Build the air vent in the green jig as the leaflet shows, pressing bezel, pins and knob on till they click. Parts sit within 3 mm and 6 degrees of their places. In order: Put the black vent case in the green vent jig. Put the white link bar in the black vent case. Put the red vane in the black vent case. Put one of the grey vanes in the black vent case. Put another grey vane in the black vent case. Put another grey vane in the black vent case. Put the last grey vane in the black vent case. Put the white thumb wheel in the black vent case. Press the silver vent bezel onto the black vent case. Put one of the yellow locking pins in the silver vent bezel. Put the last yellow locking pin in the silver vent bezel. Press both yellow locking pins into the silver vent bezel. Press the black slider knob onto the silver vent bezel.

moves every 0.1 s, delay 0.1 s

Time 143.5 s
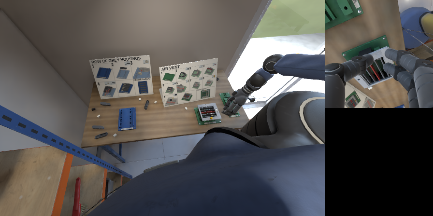C558 R612692365470595489473480406020t500478677i515520678m485520678e685554293

R549502515502500500500e502498494
R543507514e499501500
R533513511
R519520506501501499500
R508523502
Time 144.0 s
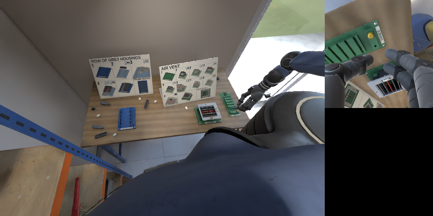C558 R635697373469595491473482406020t500478677i515520678m485520678e684552293

R502520500501500499500
R500512499
hold
hold
hold
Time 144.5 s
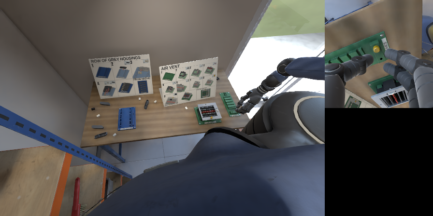C558 R636703373470595491473483405020t500478677i515520678m485520678e684552297

hold
R499503499
R499507499
R499509499
R499509498e497505508
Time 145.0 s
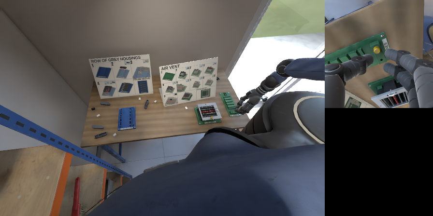C558 R636705373470595491473483405020t500478677i515520678m485520678e683552299

R499508498
R499505499
R499502498
R499499499
Rt500505500i500495500m500496500
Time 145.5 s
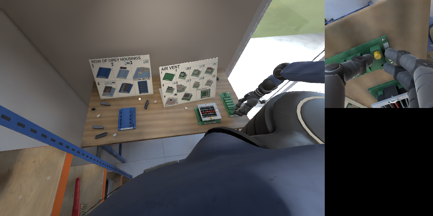C558 R636710373470595491473483405020t500478677i515520678m485520678e683554300

Rt500506500m500495500
Ri500495500
Rt500501500i500494500m500495500
Ri500494500m500495500
Ri500494500m500495500
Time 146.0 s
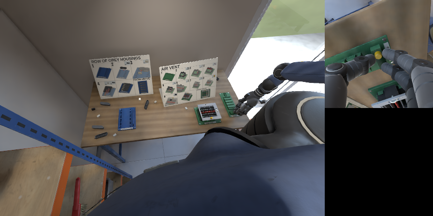C558 R636710373470595491472483405009t500482677i515513679m485514678e683554300

Ri500499500m500495500
Ri500500499m500495500
Rt500503499i500497499m500499500
Rt500506498i500494498m500498499
Ri500493498
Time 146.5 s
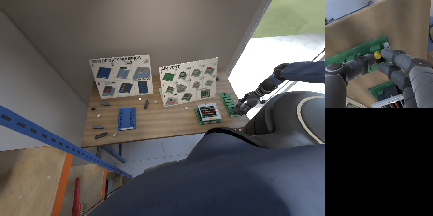C558 R636710373470595491472483405006t500482677i515513679m485509678e683554300

Rt500506498
Rm500499499
hold
hold
R499494499
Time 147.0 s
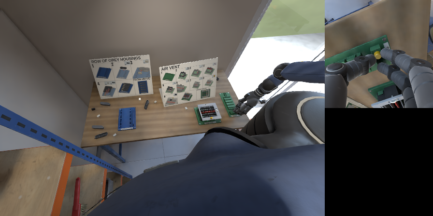C558 R636710373470595491472483405004t500484677i515512679m485507677e683554300

R499488499
R500483499
R500478498
R497470498e504499487
R493464500e503499486
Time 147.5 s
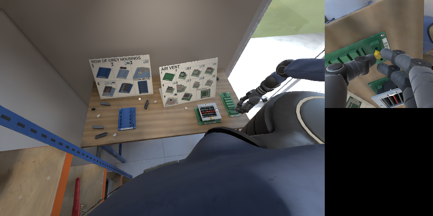C558 R636700373470595492472483405004t500484677i515512679m485507677e684553293

R482471502e501500497
R470482504e498502510
R459492508
R453496509500499500500
R449499508
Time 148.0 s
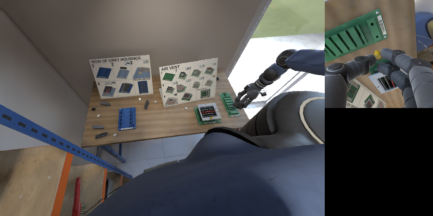C558 R622692376470595492472483405004t500484677i515512679m485507677e683554298

R449498508e490504530
R450498508e489504533
R450498508500500501500e487503535
R451498506e487503533
R453498507
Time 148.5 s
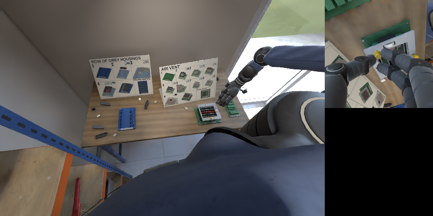C558 R592691382470595492473483405004t500484677i515512679m485507677e677555315

R462502505
R472505504
R485508501
R495509499
R500506498
